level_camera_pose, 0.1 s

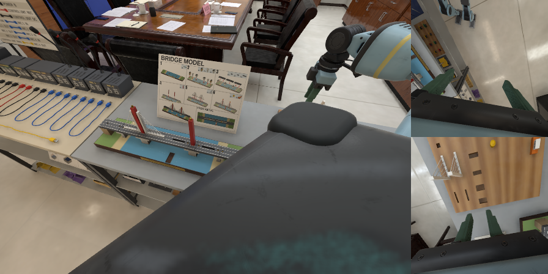R 406 390 514, -1 100 0, -32 0 -95, 30. L -420 211 -30, 0 100 0, -79 0 -62, 110. Base. Head -38 51. Camera 1392, 0 78 63, 100 0 0
R601598378499600500468500405030 L395553242500600500421500438110 B500500500 E500500

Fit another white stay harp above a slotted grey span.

R616601380500600500468500405030
